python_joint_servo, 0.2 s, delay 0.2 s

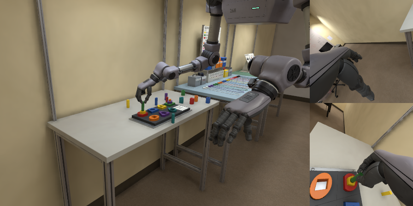R joints -15 12 95 -4 -41 21, 406 -367 963, 8 -3 -100, 97 -22 8, 7, tips 15 36 124, 21 58 125, 5 59 125, -12 43 56, -28 39 51. L joints -3 20 105 22 -58 -7, 493 357 1074, 12 3 -99, -98 18 -11, 96, tips 15 12 123, 26 -105 124, 5 -106 125, -16 -106 122, -40 -102 103. Torso joints 726. Base. Camera 942 713 1340, -47 -83 -31, -87 49 2
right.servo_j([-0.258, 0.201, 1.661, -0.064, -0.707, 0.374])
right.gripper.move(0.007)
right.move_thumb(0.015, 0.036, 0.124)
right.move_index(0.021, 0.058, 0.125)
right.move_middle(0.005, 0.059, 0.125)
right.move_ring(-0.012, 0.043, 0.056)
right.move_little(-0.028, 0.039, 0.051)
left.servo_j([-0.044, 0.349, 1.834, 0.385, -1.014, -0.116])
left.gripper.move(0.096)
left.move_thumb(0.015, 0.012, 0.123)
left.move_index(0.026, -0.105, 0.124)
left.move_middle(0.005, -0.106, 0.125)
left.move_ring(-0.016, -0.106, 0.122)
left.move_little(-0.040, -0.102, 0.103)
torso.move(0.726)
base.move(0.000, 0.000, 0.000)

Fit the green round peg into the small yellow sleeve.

right.servo_j([-0.250, 0.193, 1.620, -0.072, -0.675, 0.374])
right.gripper.move(0.000)
right.move_thumb(0.018, 0.062, 0.113)
right.move_index(0.020, 0.044, 0.120)
right.move_middle(0.005, 0.046, 0.118)
right.move_little(-0.027, 0.039, 0.051)
